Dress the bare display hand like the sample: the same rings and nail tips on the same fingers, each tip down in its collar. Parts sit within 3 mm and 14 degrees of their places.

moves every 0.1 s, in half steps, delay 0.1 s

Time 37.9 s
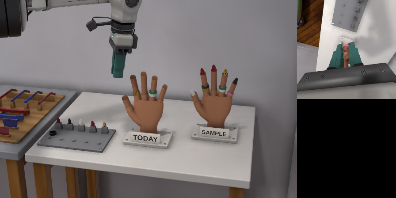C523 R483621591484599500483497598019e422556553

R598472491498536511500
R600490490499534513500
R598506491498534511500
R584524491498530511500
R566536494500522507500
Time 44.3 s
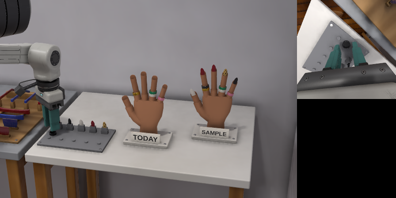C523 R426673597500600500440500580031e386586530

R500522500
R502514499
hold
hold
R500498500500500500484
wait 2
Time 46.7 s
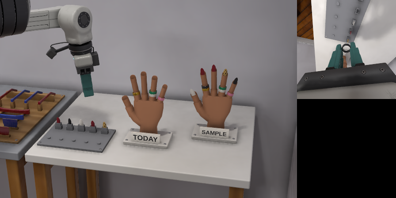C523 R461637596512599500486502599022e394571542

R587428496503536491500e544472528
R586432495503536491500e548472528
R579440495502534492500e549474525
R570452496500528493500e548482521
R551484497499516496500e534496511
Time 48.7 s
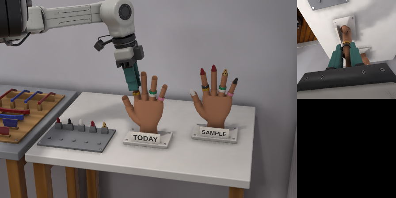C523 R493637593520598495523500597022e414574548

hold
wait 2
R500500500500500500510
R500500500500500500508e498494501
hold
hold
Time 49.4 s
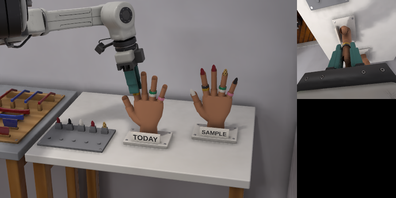C523 R493637594520598495523500597022e414573548

hold
hold
hold
hold
R496476501
R489454502
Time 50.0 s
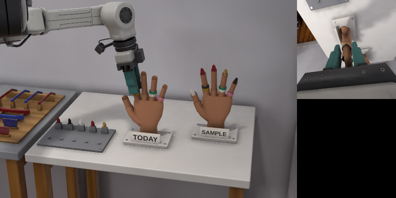C523 R492634594520598495523500597030e414572548

R482436502
R476434504500500500484
R458458509e467474498
R439494513
R422526517499500503500
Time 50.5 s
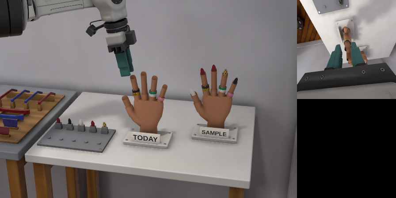C523 R483625596520598496523500597017e406566548

R415544517501500504500
R412554517501500504500
R412560517501500504500e461518478
R415564517
R418564518502500503500
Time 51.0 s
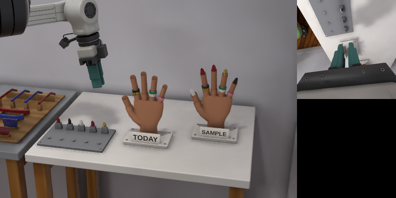C523 R457641601517599496523500597014e395572542

R419566517501500504500
R425564518501500504500
R440560512
R457552508501500502500
R475546505
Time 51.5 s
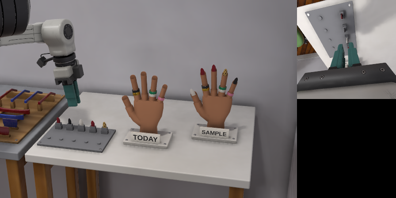C523 R441657604514599496523500597014e392580537

R488538503e509512499
R497522499e506504501
R500506500
hold
hold
R500512500
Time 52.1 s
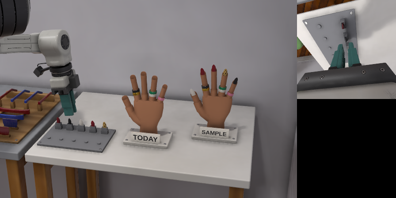C523 R441661604514599496523500597014e394581537

R500526500
R500530500
R500524500
R500514500
hold
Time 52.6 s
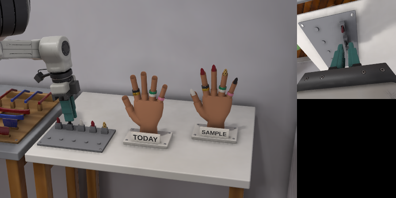C523 R440667604514599496523500597014e396584536

hold
R500498500501500502486
hold
R500498500500500500500
hold
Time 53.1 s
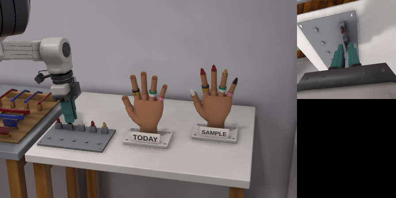C523 R440667605514599497523500597008e396584536

hold
hold
hold
hold
R500476500
R500452500
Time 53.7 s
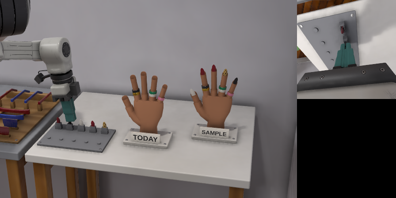C523 R440667605514599497523500597002e395584536

R502428499
R505418497e473458506
R514414495e480456509
R526416492e488458511
R544418489501500502500
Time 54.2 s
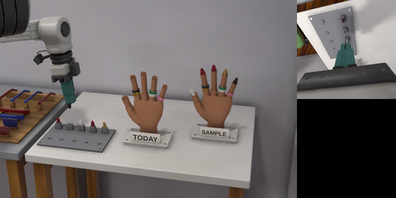C523 R444645604514599497523500597001e390574538

R556420486503500508500
R568426483504500509500
R579430480504500509500
R585436478504500509500e544456533
R587442479504502509500e551454533
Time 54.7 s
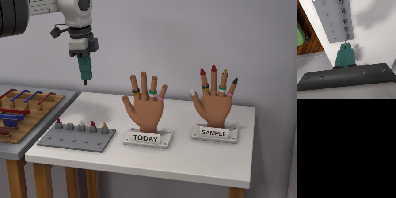C523 R460627600507600500523498597001e396562545

R589448478504502509500
R592454476504500509500
R597464475504500509500
R600472476506500508500e587472525
R601482474507500510500
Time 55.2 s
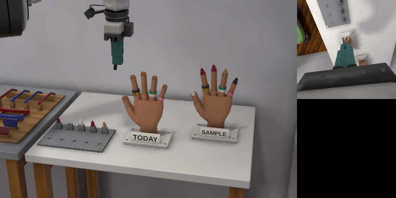C523 R485615594498600504524496597001e416554553

R603492473507502510500
R601506474504502509500
R598514477504500509500
R583524480505500507500e591504496
R565532482503500505500e572508492
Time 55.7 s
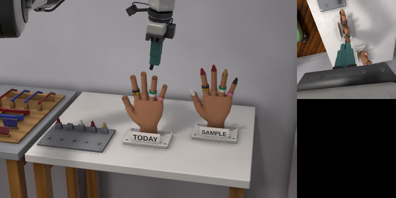C523 R512615587489599509525494597001e443553554

R535538491502500503500e542512493
R514538495
R500522500
hold
hold
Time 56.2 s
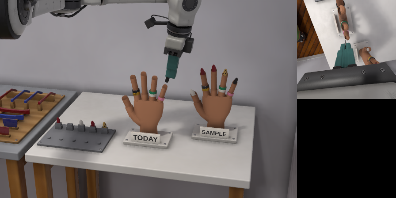C523 R518623586487599510525493597001e448556553

hold
R497508502
R495516503502500499500
R495520503
R497516502
R496514501
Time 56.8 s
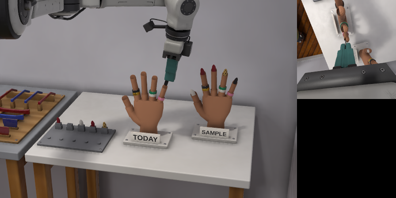C523 R517627586487599511525493597001e448558553

R496512501
R496510501
R497510499
hold
R500502500
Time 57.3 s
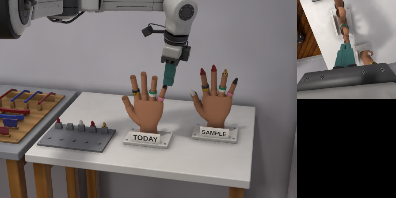C523 R516630587487599511525493597001e447559553

hold
hold
R500500500500500500513
hold
hold
hold
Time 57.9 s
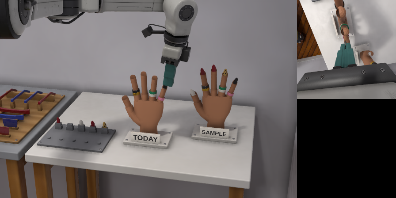C523 R516630587487599511525493596007e447559553

hold
hold
hold
hold
R503478498
R503458498
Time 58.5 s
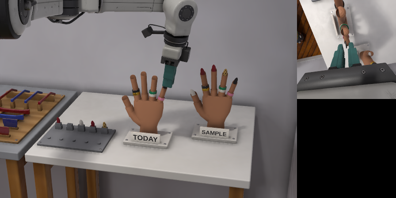C523 R517628586487599511525493597014e447559553

R485450503499500498500
R456456511498500497500
R429464520497500492500e418484508
R411476522493500490500e400490503
R402488523493500490500e396500496
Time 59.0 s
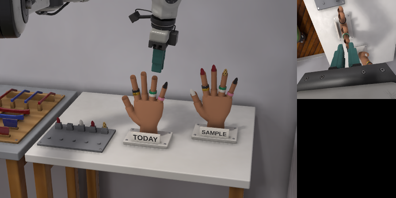C523 R501618590493599508525494597014e431554555

R401498522493500490500e398508490
R402512523495500489500
R407528523493498490500
R417548520493498490500
R428566515493500490500
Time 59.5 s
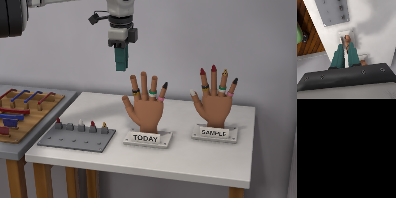C523 R478623596502600503524497597014e408560550

R445584511495500489500e459550475
R462594509495500489500
R479598505495498489500
R489596502495498489500
R496582501497500492500
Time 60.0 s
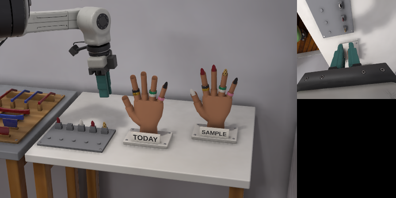C523 R469648598512599497523500597014e402576543

R500566500498500497500e513528491
R502552499
R500540500
R501524497
R500506500
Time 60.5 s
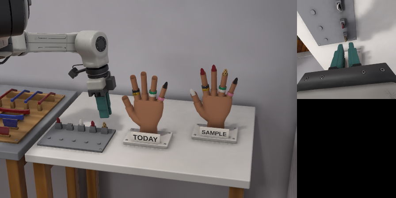C523 R469661598514599496523500597014e406582542

hold
hold
R500512500
R500526500
R500530500
R500524500
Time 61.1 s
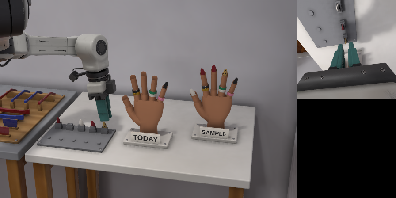C523 R469666598514599496523500597014e407584541

R499512498
hold
hold
R500500500500500500486
hold
hold
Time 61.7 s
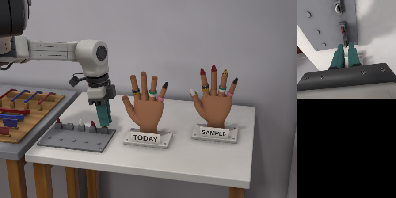C523 R469667598514599496523500597012e408585541

hold
hold
hold
hold
hold
R502476499
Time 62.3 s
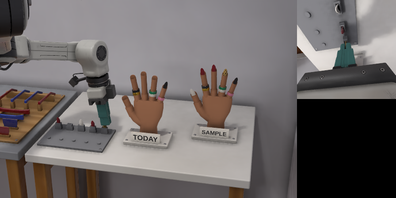C523 R469667598514599497523500597002e408585541

R502452499
R503428498
R509414499501500502500e480456514
R519402496504500502500e485446517
R524398493504500502500e492442520
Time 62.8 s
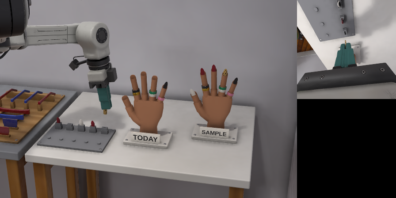C523 R471648597513599498523499597002e403576544

R530398491502500503500
R535400491502500503500
R543402488503502505500
R550406485505502504500
R561416483505500504500e540448523
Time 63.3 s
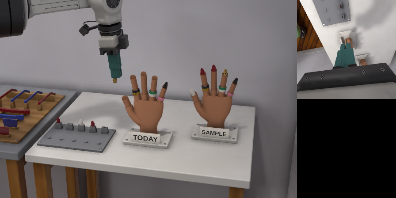C523 R483619594509600502524495597002e406562549

R571428480505500504500e552452523
R585448476e565464521
R593470473504500502500
R583496477502500503500
R567516481502500503500
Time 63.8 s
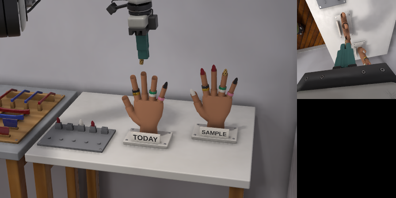C523 R505611588506600505524494597002e423554554

R541532489
R518536495
R503524498
hold
hold
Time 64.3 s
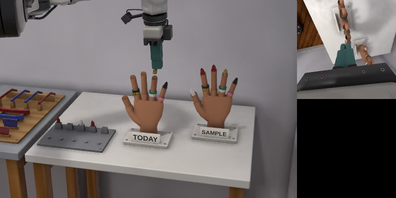C523 R509617587505600506524493597002e428557554

hold
R501506504
R500516507502500499500
R500520507
R498516504
R498514501
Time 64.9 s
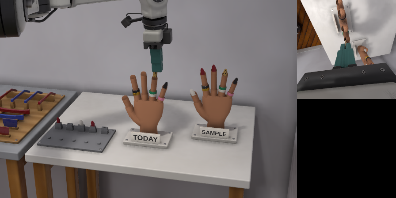C523 R509620588506600506524492597002e429559554

R500512500e500500500
R499512498
R499510498
hold
R500502500
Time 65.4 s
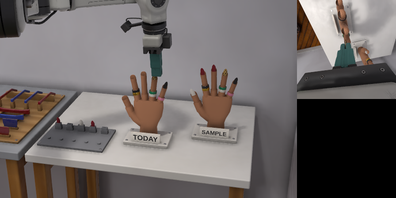C523 R508623588506600507524492597002e428560553

R500500500
hold
R500500500500500500512
hold
hold
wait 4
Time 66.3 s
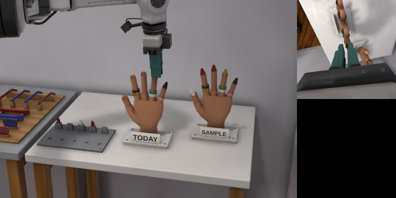C523 R508623588506600506524492597014e429560553

hold
hold
hold
hold
hold
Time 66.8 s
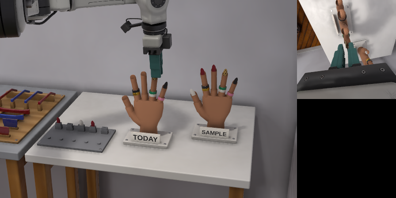C523 R508623588506600506524492597014e429560553

hold
hold
R500476500
R496454501
R473448506
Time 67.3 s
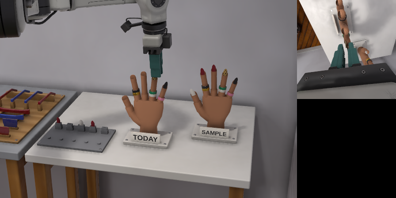C523 R508618588506600507524492597014e428558554

R446458513497500499500
R423484519496500498500e431494491
R409514523495500496500e422508485
R408542522495500496500
R417560520495500496500
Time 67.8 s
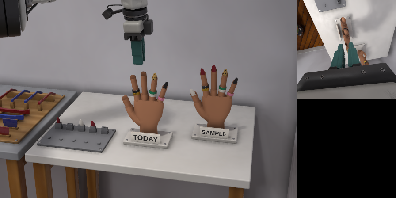C523 R488617593508600503523495597014e411559551

R425572518495500496500
R431578516495500496500
R435582515496500498500e467542477
R440586515496500498500e475540478
R441588513495500496500e479542476
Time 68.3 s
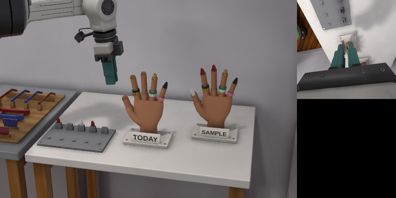C523 R470639598512599499524498597014e401571545

R446586513
R458574509499498498500
R472562505499498498500
R485550503
R492540503
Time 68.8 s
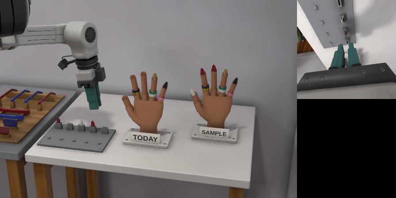C523 R460658600514599497523500597014e400581540

R497524499
hold
hold
hold
R500514500
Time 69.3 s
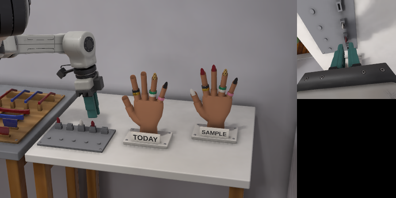C523 R459661600514599497523500597014e401582540

R500526500
R500530500
R500524500
R500514500
hold
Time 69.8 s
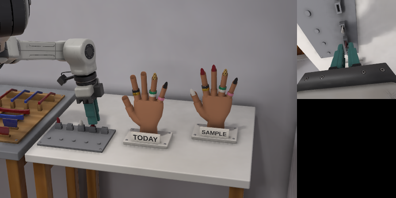C523 R459667600514599497523500597014e403585539

hold
R500498500500500500486
hold
hold
hold
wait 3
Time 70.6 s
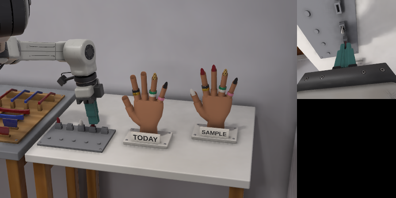C523 R459667600514599497523500597002e403585539

hold
R502476499e492484506
R502448499e481470508
R505424497e478462510
R512414497
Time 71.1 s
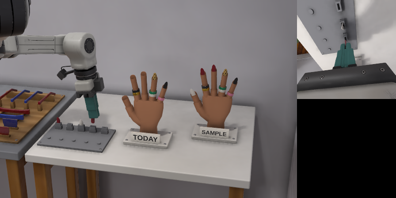C523 R460658600514599497523500597002e400580540

R526408492501502497500
R540406487
R555406484502500496500e502456518
R564408483502498496500
R569412480504500495500
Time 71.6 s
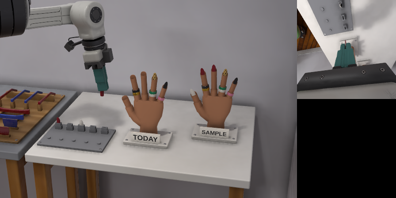C523 R472633597516599499523497597002e399569544

R570414479504500495500
R575418478504500495500
R579424477502500496500e540460523
R579440477502500496500e544466521
R570460479e543478517
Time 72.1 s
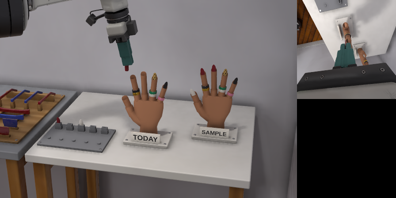C523 R492613591520598502522493597002e408560550

R550492485502500499500
R528516491
R509518496
R503508498
hold
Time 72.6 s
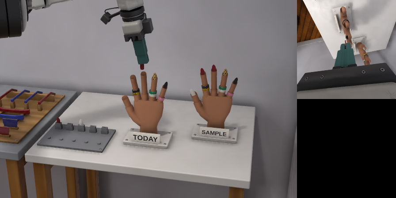C523 R499613589520598503522493597002e413560551

R500500500
R499500503
R502506506502500499500
R504514509
R503518508502500499500
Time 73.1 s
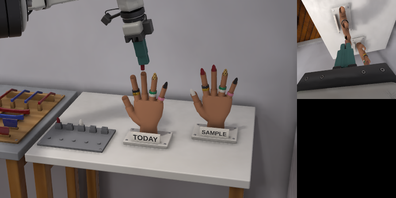C523 R499615590521598503522492597002e413561551

R501518504
R500516500
R500514500
R500512500
R500510500
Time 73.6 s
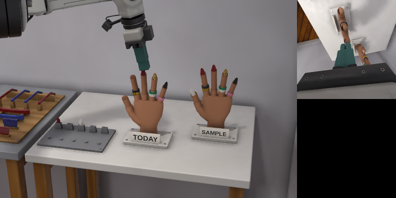C523 R500620590521598504522491597002e414564551

R501506497
hold
hold
R500500500
R500500500500500500512
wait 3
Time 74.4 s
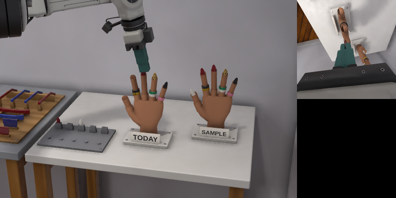C523 R500620590521598504522491597002e414564550

hold
hold
hold
hold
hold
